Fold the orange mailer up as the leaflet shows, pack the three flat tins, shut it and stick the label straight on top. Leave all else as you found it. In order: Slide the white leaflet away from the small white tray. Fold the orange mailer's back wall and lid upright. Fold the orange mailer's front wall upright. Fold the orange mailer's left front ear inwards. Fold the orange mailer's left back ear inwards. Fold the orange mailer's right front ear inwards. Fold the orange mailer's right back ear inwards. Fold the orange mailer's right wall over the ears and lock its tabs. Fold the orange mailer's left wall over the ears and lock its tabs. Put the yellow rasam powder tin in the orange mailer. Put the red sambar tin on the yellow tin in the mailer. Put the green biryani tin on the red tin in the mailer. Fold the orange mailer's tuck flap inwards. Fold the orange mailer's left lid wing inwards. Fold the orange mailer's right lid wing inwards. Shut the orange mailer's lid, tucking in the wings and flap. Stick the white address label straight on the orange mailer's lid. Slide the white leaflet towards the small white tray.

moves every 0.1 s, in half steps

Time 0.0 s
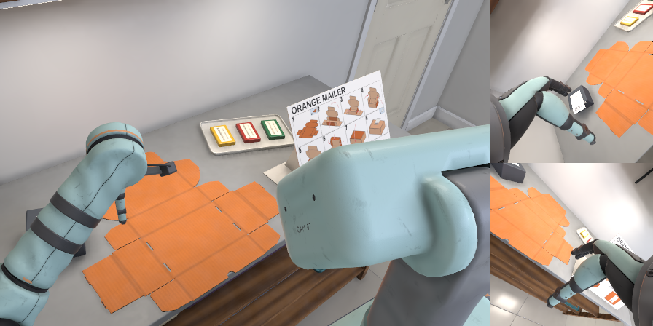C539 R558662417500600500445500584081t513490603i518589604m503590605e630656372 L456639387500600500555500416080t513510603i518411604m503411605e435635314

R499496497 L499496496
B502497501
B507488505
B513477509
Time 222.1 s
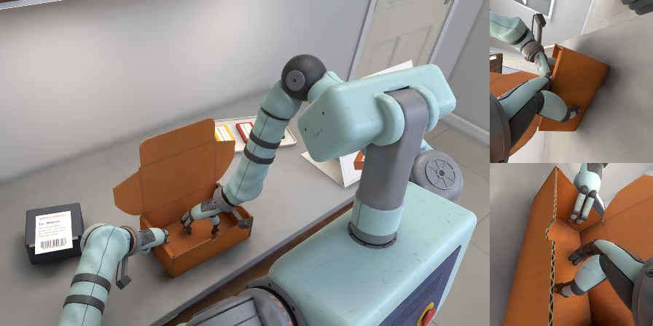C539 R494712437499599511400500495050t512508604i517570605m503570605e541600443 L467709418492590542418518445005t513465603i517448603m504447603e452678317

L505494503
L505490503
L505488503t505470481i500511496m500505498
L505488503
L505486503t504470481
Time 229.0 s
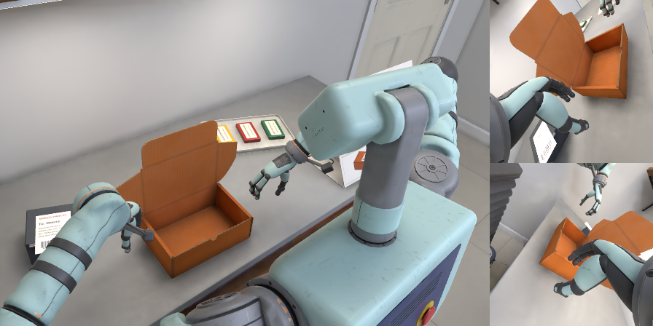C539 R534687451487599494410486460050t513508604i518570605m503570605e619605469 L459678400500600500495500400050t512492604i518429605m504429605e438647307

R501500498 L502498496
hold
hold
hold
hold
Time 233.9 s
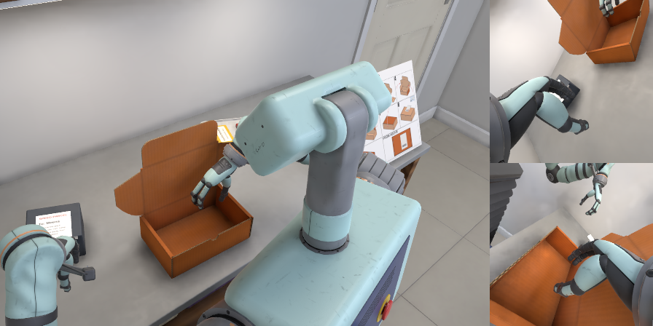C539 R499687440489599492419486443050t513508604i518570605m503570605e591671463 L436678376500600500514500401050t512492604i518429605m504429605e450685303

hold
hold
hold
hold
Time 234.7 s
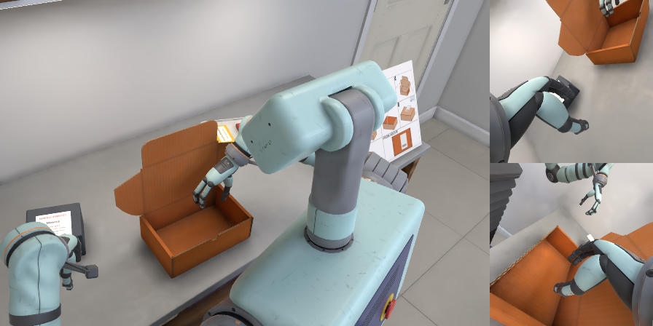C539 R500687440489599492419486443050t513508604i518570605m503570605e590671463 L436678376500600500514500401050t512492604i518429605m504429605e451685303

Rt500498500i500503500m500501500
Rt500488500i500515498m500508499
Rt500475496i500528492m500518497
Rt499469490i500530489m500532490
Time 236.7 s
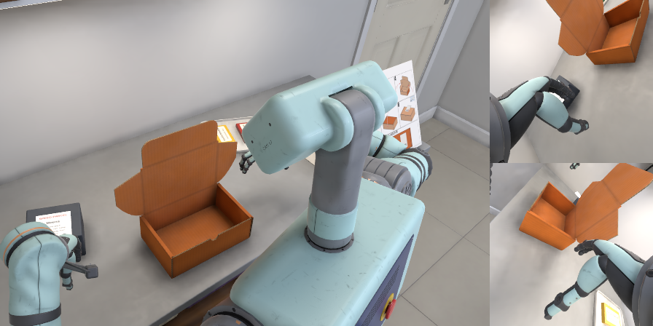C539 R534689478499600499402499480081t513478597i518598598m503601599e620659455 L436678376500600500514500401050t512492604i518429605m504429605e451685303

R515500555501536498500t500508504i500494503m500496501
R512500553501536498500t500499499i500503499m500501499
R507498552501536498500t500497499
R500498551503536500500e491506505
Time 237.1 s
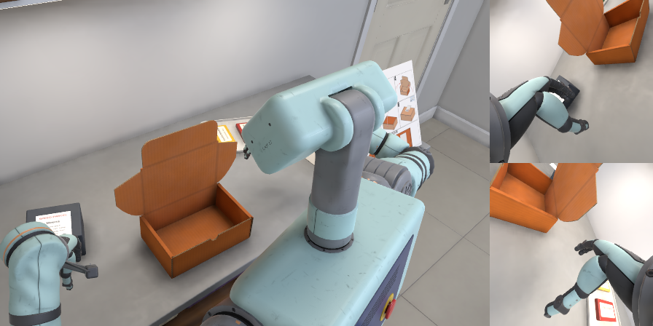C539 R536690490500600499400500507081t513479597i518600597m503601598e621658455 L436678376500600500514500401050t512492604i518429605m504429605e451685303

R494500552503536500500i500502499
R487502551502536501500
R479502549502536501500
R470502550503536500500
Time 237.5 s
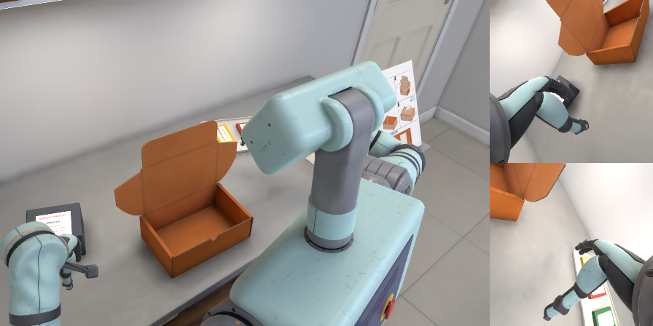C539 R532691502500600499406500534081t513477597i518601597m503601598e617658458 L436678376500600500514500401050t512492604i518429605m504429605e450685303

R464502551503536500500
R460502550502536501500e447512524
R457504548502536501500e443516523
R454504548502536501500e438514523
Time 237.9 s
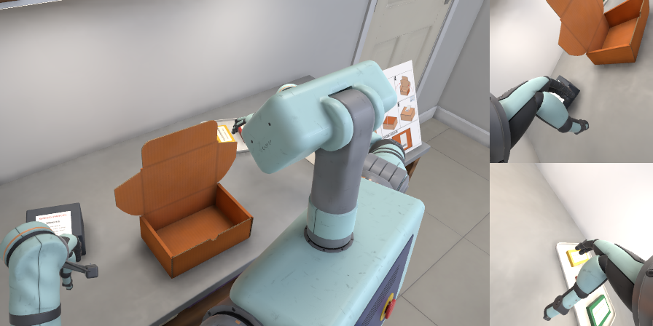C539 R523693514500600499419501559081t513477597i518601597m503601598e606660463 L436678376500600500514500401050t512492604i518429605m504429605e451685303

R456504549503536500500e434514522
R456502549503534500500
R454504551502534501500
R454506555502536501500
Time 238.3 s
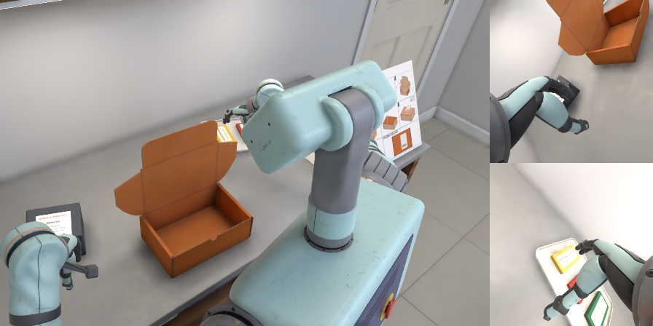C539 R513695526500600499438501578081t513477597i518601597m503602598e592662468 L436678376500600500514500401050t512492604i518429605m504429605e451685303

R454510558503536500500
R450516565503536500500
R449522574503536500500
R461518556503526500500
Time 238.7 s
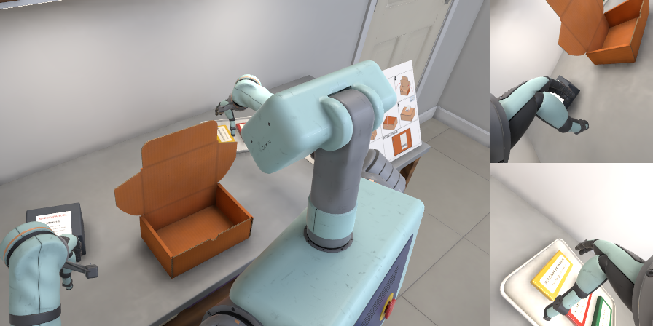C539 R503700541500600498460502592081t513477596i518601597m503602598e570661470 L436678376500600500514500401050t512492604i518429605m504429605e451685303

R481504521
R497496500
hold
hold
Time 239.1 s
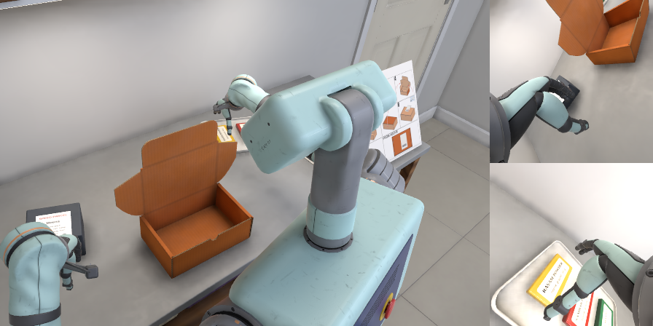C539 R502700543500600499462501593081t513477596i518601597m503602598e565660470 L436678376500600500514500401050t512492604i518429605m504429605e451685303

hold
hold
R497494498
hold
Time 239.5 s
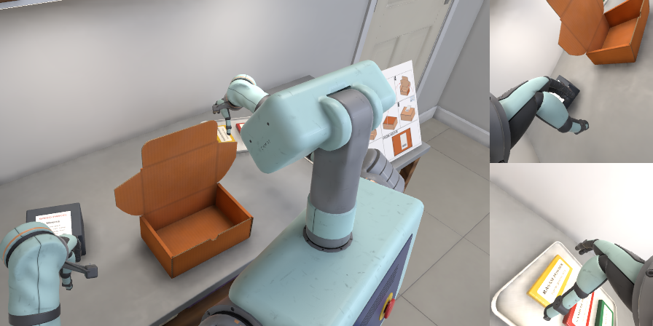C539 R501700543500600500462500593081t513477596i518601597m503602598e565660470 L436678376500600500514500401050t512492604i518429605m504429605e451685303

hold
R502502497
R504526498
R506548499500502500500
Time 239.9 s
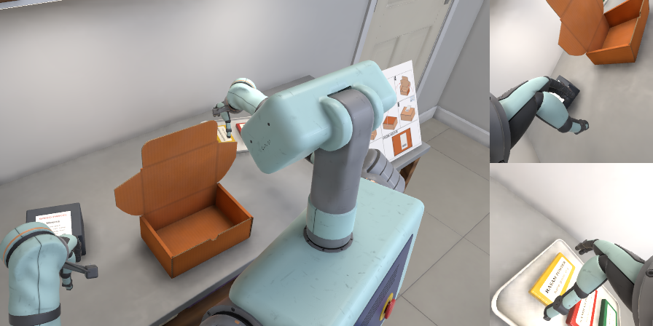C539 R502705543500600499463501593081t513477596i518601597m503602598e565661470 L436678376500600500514500401050t512492604i518429605m504429605e451685303

R504542498
R502526497
R502520497
R502518497
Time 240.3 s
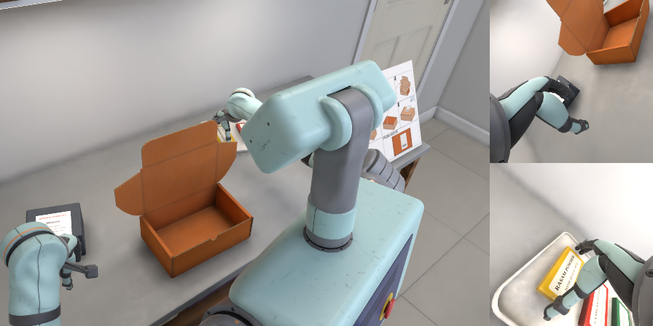C539 R502712543500600499463501593081t513477596i518601597m503602598e563663469 L436678376500600500514500401050t512492604i518429605m504429605e451685303

hold
R501500498
hold
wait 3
R502494497
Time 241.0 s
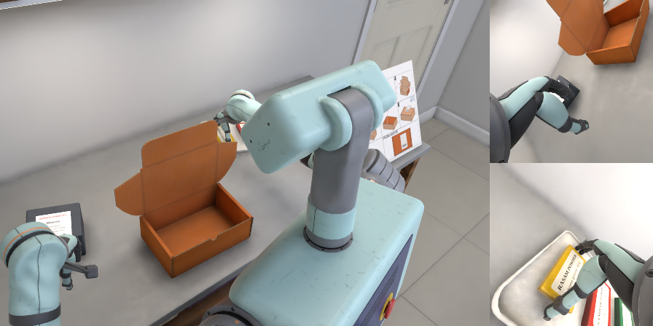C539 R502713543500600500463501593081t513477596i518601597m503602598e563664468 L436678376500600500514500401050t512492604i518429605m504429605e451685303

hold
hold
hold
Rt500505503i500495503m500496503
hold
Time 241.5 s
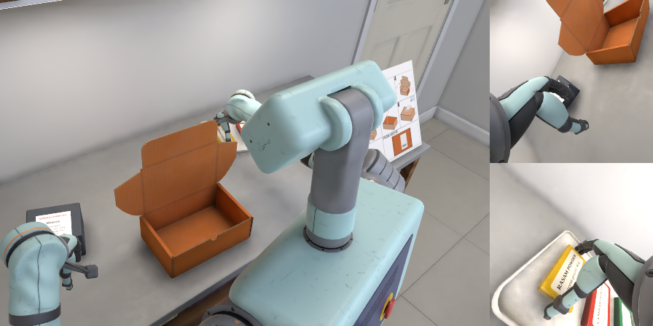C539 R502713543500600500463501593081t513479598i518599598m503600599e563664468 L436678376500600500514500401050t512492604i518429605m504429605e451685303

Ri500495503m500496503
Rt500503501i500496503m500495503
Rt500498498i500496502m500495503
Rt500497498i499500500m500495503
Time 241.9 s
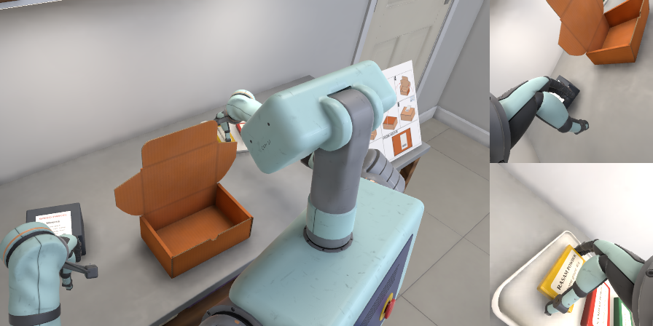C539 R502712543500600500463500593081t513481598i518595601m503595603e563664468 L436678376500600500514500401050t512492604i518429605m504429605e451685303

Ri500500499m500495502
Rm500495502
Rm500494502
R502498497500500500500i500502499
Ri500503499m500494502
Rm500494501
Rm500493501
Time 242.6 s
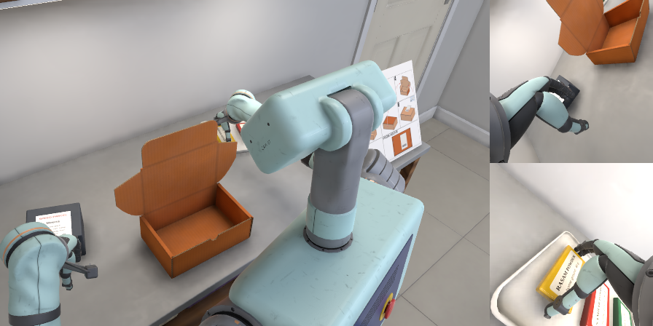C539 R502712543500600500463500593081t513479597i518598599m504593604e563664468 L436678376500600500514500401050t512492604i518429605m504429605e451685303

hold
Rt500508504i500493503m500495501
Rt501519507i500486505m500491502
Rt501528507i499481505m500487501
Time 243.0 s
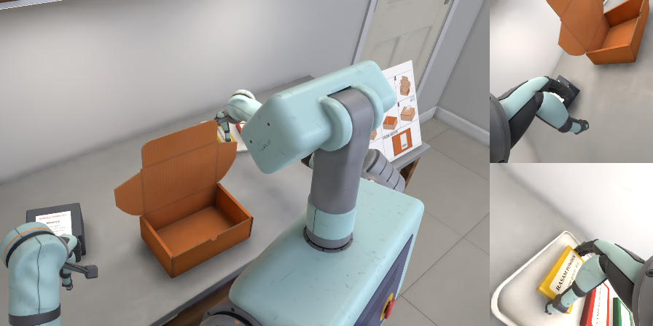C539 R503712543500600500463500593081t513483600i518592602m504592604e564664468 L436678376500600500514500401050t512492604i518429605m504429605e451685303

Rm500486502
Rt501526505i499484504m500484502
hold
Rt500525505
Ri500483504
hold
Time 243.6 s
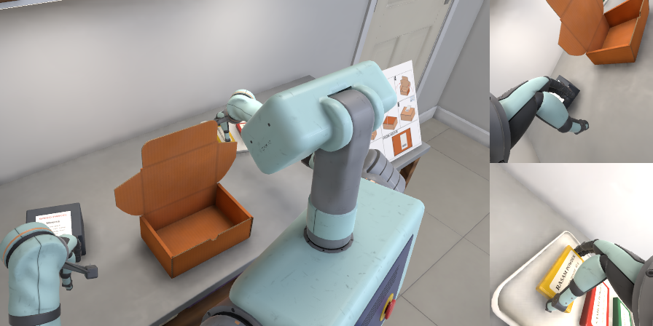C539 R503712543500600500463500593081t513484600i518592602m503592604e563664468 L436678376500600500514500401050t512492604i518429605m504429605e451685303

R501490498
R502474497
R502450494
R504432485
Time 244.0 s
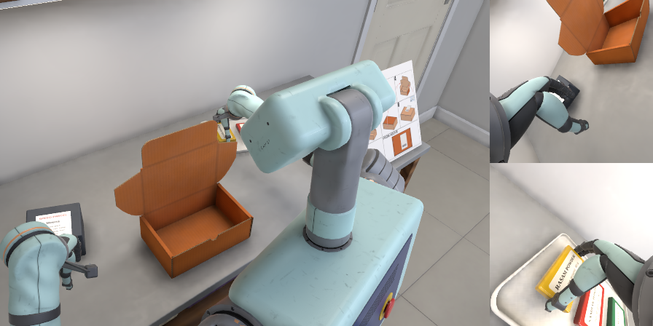C539 R503707543500600500463500593081t513485601i518592602m503592604e565663469 L436678376500600500514500401050t512492604i518429605m504429605e451685303

R505440484
R503470490t498524504m500483502
hold
R501496498
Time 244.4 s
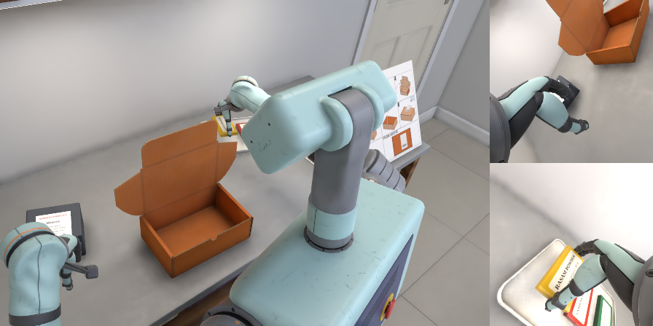C539 R503700541500600500463500593081t513485601i518593602m503592605e568662470 L436678376500600500514500401050t512492604i518429605m504429605e451685303

hold
R512488482500492500500t498522504i500482504
R530474450500476500500
R542468431500466500500
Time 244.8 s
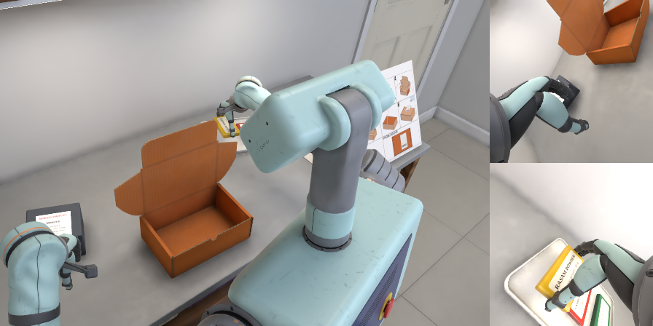C539 R506698536500600500455500590081t513485601i518593601m503592605e575663470 L436678376500600500514500401050t512492604i518429605m504429605e451685303

R548474431500464500500
R547480435499464502500
R543484440497462500500t497522504m501482502
R543488442497462500500
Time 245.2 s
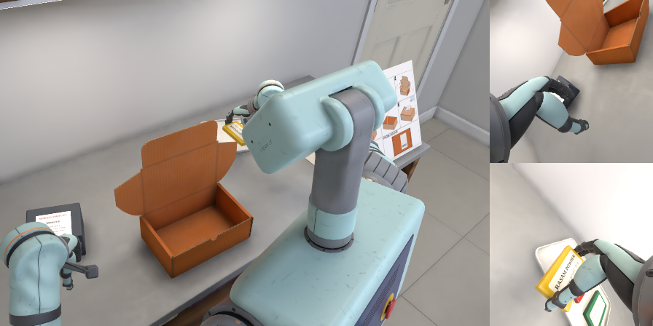C539 R516693522500600501432499574081t513485601i518593602m504592605e594662467 L436678376500600500514500401050t512492604i518429605m504429605e451685303

R545490444497464500500
R545488444498464499500
R545488444498462499500t498521504i499481504
R543488442497462500500
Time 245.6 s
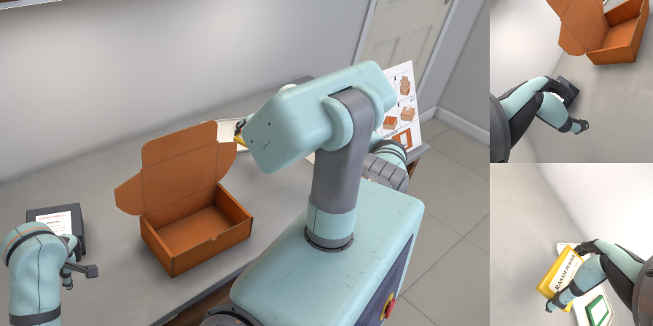C539 R526692510500600501415500552081t512485601i519592602m504592605e609659462 L436678376500600500514500401050t512492604i518429605m504429605e451685303

R541488443497462500500
R536490442498462499500
R531492442498464499500
R521492442498464499500
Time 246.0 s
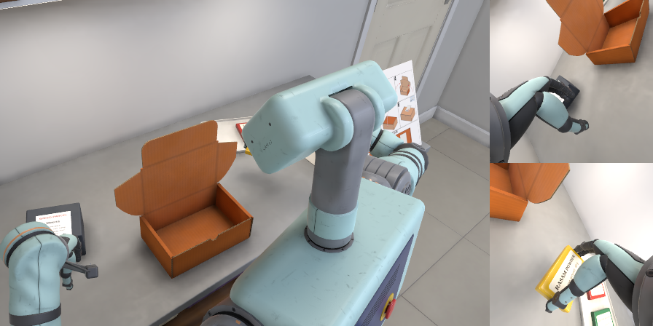C539 R534690498500600501403500526081t512484601i518592602m504592605e619657457 L436678376500600500514500401050t512492604i518429605m504429605e451685303

R511492442498462499500t499520504
R505492443498462499500e506506492
R499494440497464500500e502508494
R493494441499464502500
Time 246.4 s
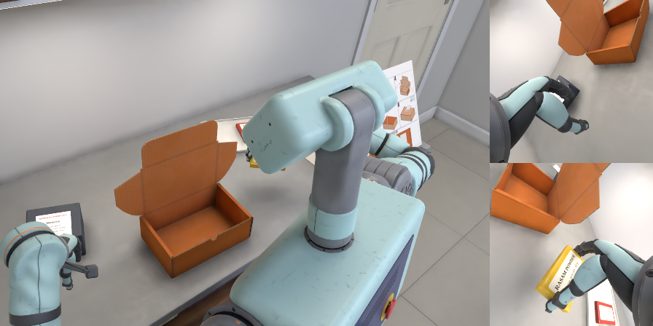C539 R535689485500600500400500498081t513484601i518592602m504592605e622658454 L436678376500600500514500401050t512492604i518429605m504429605e451685304

R489494440500462500500
R483494438498462499500
R477494436497462500500
R466494430499464502500
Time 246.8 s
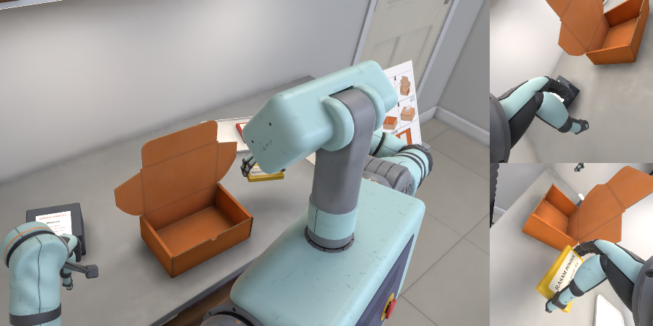C539 R532689472500600500405500470081t513484601i518592602m504592605e620657456 L436678376500600500514500401050t512492604i518429605m504429605e451685304

R451496423500466500500t499519504i499481504m499481502e456510526
R434496422498472499500e437518534
R422496425499480502500
R418496427499484502500
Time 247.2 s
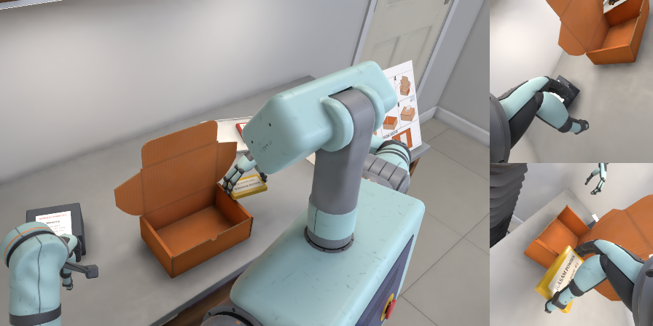C539 R518689456501600501413501451081t513484601i518591602m503591605e607660463 L436678376500600500514500401050t512492604i518429605m504429605e450685304

R417496428499484502500
R417496428499484502500e397534517
R417496428499486502500e393536506
R426510439499488502500t498519504m501483502
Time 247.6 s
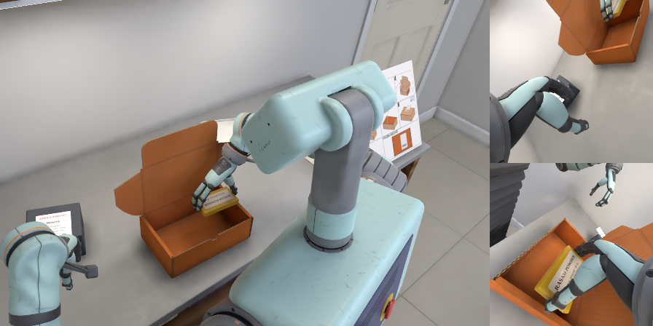C539 R499689441501600500419501441081t513484601i518591602m503591605e585665467 L436678376500600500514500401050t512492604i518429605m504429605e451685303

R442538454499490502500
R461564472
R483582489500498503500
R496574499e506550464
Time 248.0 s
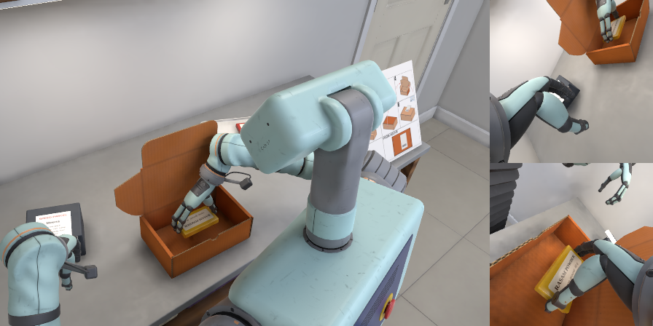C539 R490703435501600500423501437081t513484601i518591602m504591605e576675462 L436678376500600500514500401050t512492604i518429605m504429605e451685303

R500546500
R501526498
R500518497
R501514498
